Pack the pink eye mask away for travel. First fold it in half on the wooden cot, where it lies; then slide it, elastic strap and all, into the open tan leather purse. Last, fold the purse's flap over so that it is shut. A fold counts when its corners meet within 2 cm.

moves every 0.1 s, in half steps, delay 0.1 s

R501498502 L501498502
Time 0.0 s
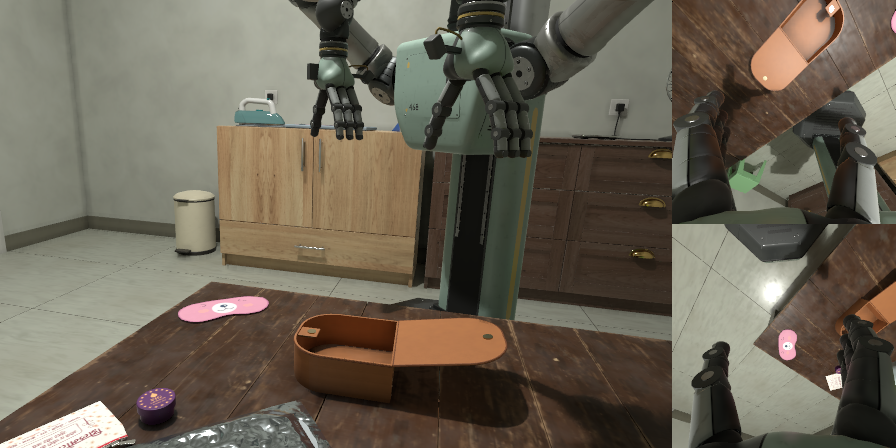C513 R498505487500600501551501414126t500425645i523574647m500574647r477574647e477414556 L547506404501600500449500586126t500576645i523426647m500426647r477426647e620427405

R495502498500496500500t500501500i500499500m500499500r500499500 L495500503500496500500t500496500i500504500m500504500r500504500
R486506494501490502500t500506502i500497501m500497501r500497501 L484502504501492502500t500495500i500505500m500505500r500505500
R476510488499484503500t500503500i500497500m500497500r500497500 L470506507501486502500t500495500i500505500m500505500r500505500
R469514484499480503500t500504502i500498501m500498501r500498501 L461508507499482503500t500496500i500504500m500504500r500504500
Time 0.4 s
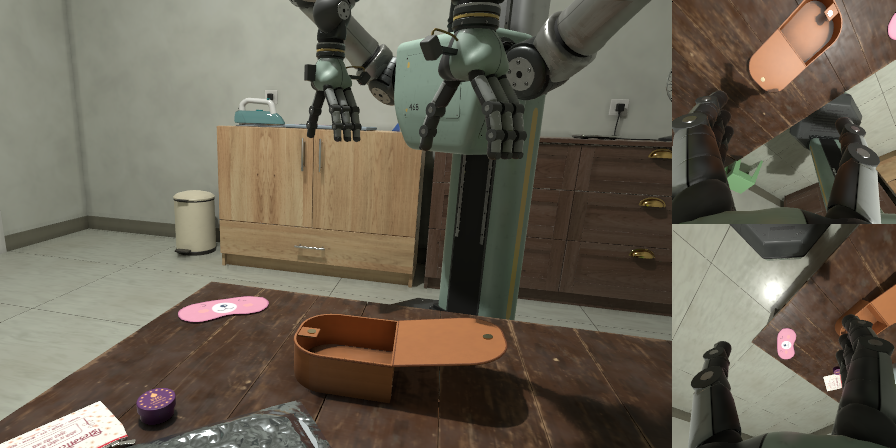C513 R495506485499600501557501418125t500428646i523571647m500571647r477571647e477415555 L544507405500600501443499582122t500571645i523431647m500431647r477431647e617426405

R467516483500478504500t500510503i500495502m500495502r500495502 L454510506500478504500t500496500i500505500m500505500r500505500
R467514483500478504500t500501499i500499499m500499499r500499499 L454510506503476505500i500504500m500504500r500504500
R466514482500478504500t500500498i500498499m500498499r500498499 L454510508503478505500t500497500i500504500m500504500r500504500
R466514482500478504500t500498497i500499498m500499498r500499498 L454510508500478504500t500497500i500504500m500504500r500504500
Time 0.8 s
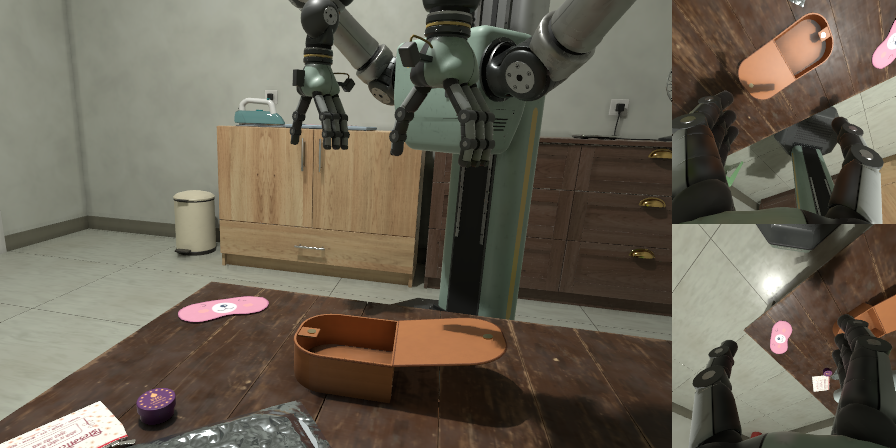C513 R487510481496600501570503429118t500432647i523568647m500568647r477568647e478416551 L534510405497600501430497572112t500567645i523437647m500437647r477437647e609425405

R466516482500478504500t500501498i500497499m500497499r500497499 L454510506500476504500t500497500i500504500m500504500r500504500
R467516483500478504500t500503499i500496499m500496499r500496499 L454510506500478504500t500497500i500504500m500504500r500504500
R467514483500476504500t500504500i500495500m500495500r500495500e508504480 L454510508500478504500t500497500i500504500m500504500r500504500
R467514483502476504500t500504500i500495500m500495500r500495500e510504479 L454510508502478504500t500497500i500504500m500504500r500504500e461510493
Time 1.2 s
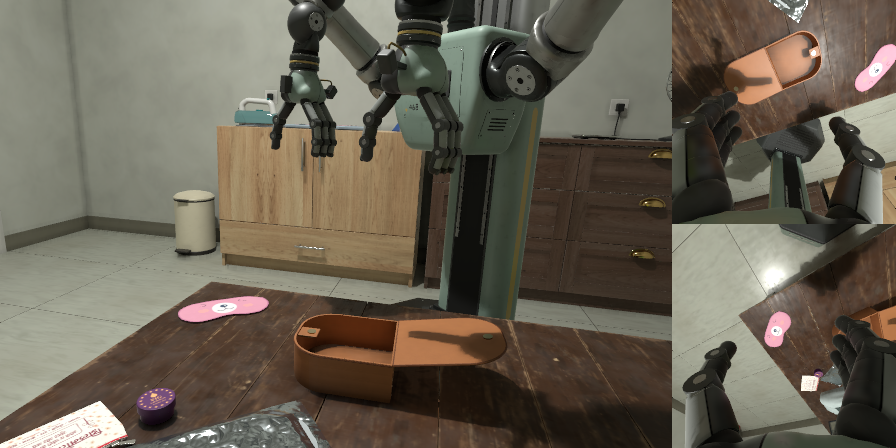C513 R480513477494600501580506440113t500434645i523564646m500564646r477564646e478417548 L524512406494600501420495560105t500564646i523441647m500441647r477441647e602424405

R466514482500478504500i500494500m500494500r500494500e505506479 L454508508503478505500t500496500i500504500m500504500r500504500e461516493
R466516482499478503500t500503500i500495500m500495500r500495500 L454510506501476506500i500504500m500504500r500504500
R467514483499478503500t500505500i500494500m500494500r500494500 L454510506500478504500t500496500i500504500m500504500r500504500
R465514484500478504500t500503500i500495500m500495500r500495500 L453510509500478504500t500496499i500504500m500504500r500504500
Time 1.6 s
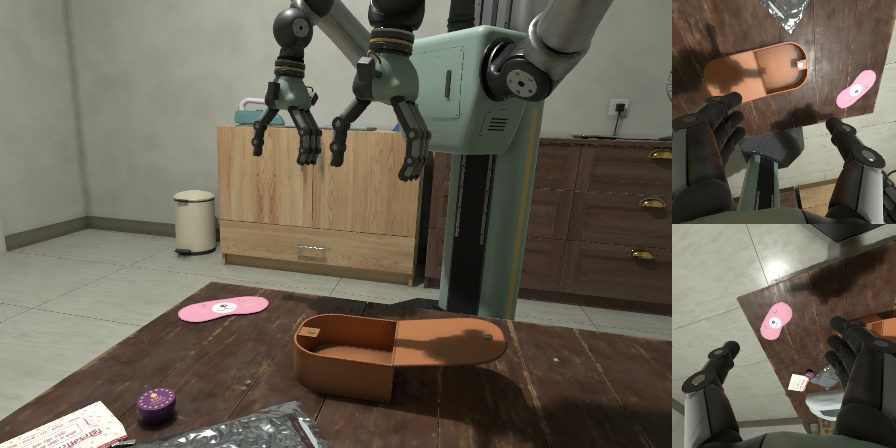C513 R472517473492600501589507455102t500438645i523558646m500558646r477558646e480419544 L514515407491600501411492545096t500560646i523446647m500446647r477446647e594426404

R465514484500478504500t500506500i500494500m500494500r500494500 L454510508500478504500t500496499i500504500m500504500r500504500
R468514481500478504500t500503499 L455510505502478504500t500496500i500505500m500505500r500505500
R466514482500478504500t500506499i500495500m500495500r500495500 L454510508502478504500t500496500i500505500m500505500r500505500
R467516483500478504500t500504500 L454510508500476504500t500496500i500505500m500505500r500505500
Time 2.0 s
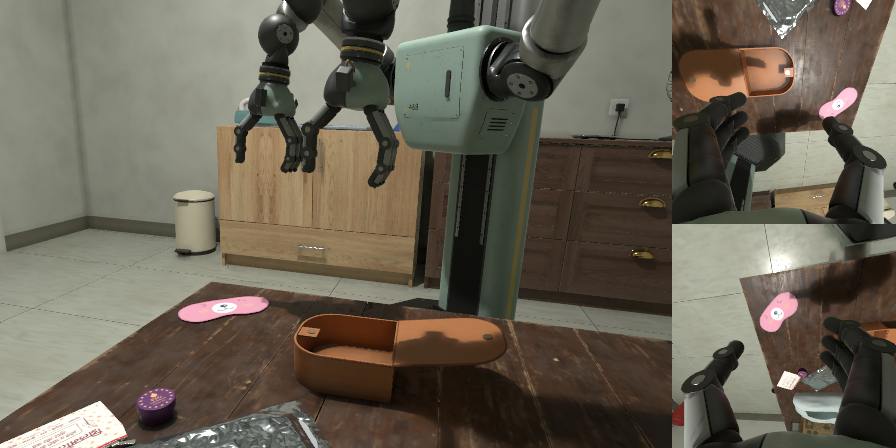C513 R464520468489599499595510471091t500443645i523551646m500551646r477551646e481421540 L503518408489599500405489529087t500555645i523451647m500451647r477451647e585427405

R467514483500478504500t500506500i500495500m500495500r500495500 L454510508500476504500t500496500i500505500m500505500r500505500
R466514482500478504500 L452508507501478506500t500496500i500505500m500505500r500505500
R468514481499478503500t500504500i500495500m500495500r500495500 L454508506501478506500t500495500i500505500m500505500r500505500
R466516482500478504500t500504500i500496500m500496500r500496500 L454510508502476504500t500495500i500505500m500505500r500505500
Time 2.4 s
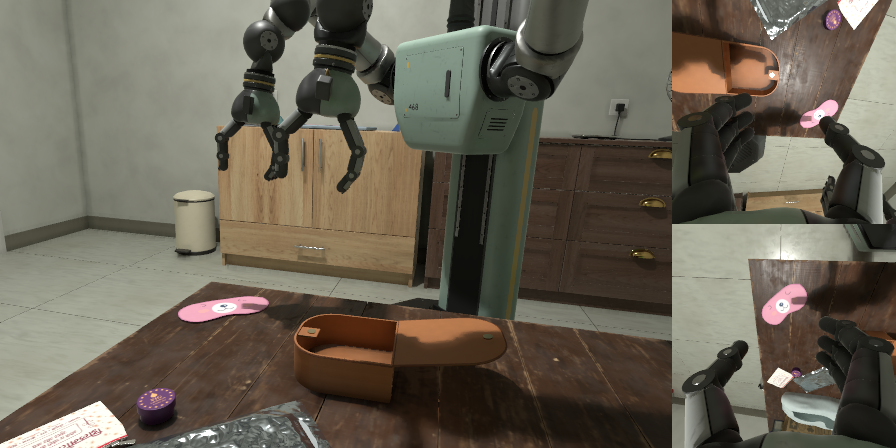C513 R457524464487599498598513488081t500448645i523546646m500546646r477546646e481424535 L493520409486599498402486512077t500551645i523457647m500457647r477457647e576429406

R465514484500478504500t500507500i500495500m500495500r500495500 L454510508502478504500t500495500i500505500m500505500r500505500
R467514483500476504500t500505500i500496500m500496500r500496500e492532484 L454510508500478504500t500495500i500505500m500505500r500505500
R467514483500478504500t500506500i500495500m500495500r500495500e487540484 L454510508500478504500t500496500i500505500m500505500r500505500
R466516482500478504500i500495500m500495500r500495500e491540482 L452510507500478504500t500496500i500505500m500505500r500505500
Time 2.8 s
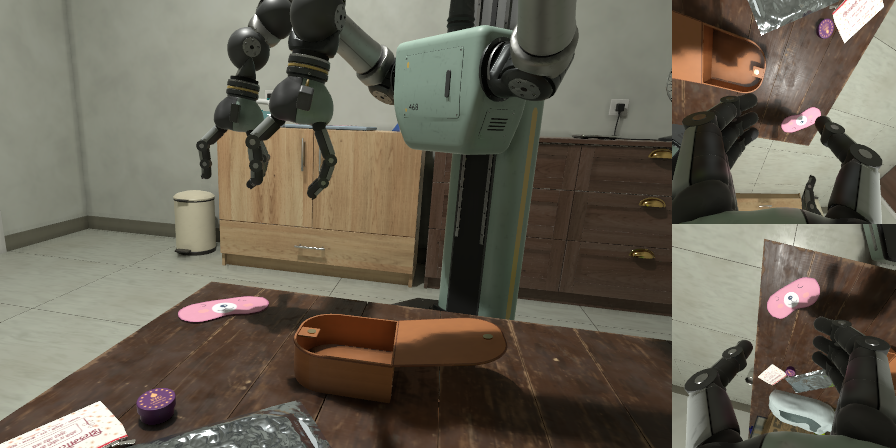C513 R449527459485599496599516506070t500454645i523541646m500541646r477541646e481429532 L482523410484599496402483494066t500546645i523462647m500462647r477462647e568432408

R467514483500478504500t500505500i500495500m500495500r500495500e494538480 L454510506500478504500t500495500i500505500m500505500r500505500
R467514483500478504500t500505500i500496500m500496500r500496500e494540480 L454510508502476504500t500495500i500505500m500505500r500505500
R467514483500478504500t500505500i500495500m500495500r500495500e496540479 L454510508502476504500t500495500i500505500m500505500r500505500
R467514483500478504500t500505500i500495500m500495500r500495500e500540478 L454510508500478504500t500495500i500505500m500505500r500505500
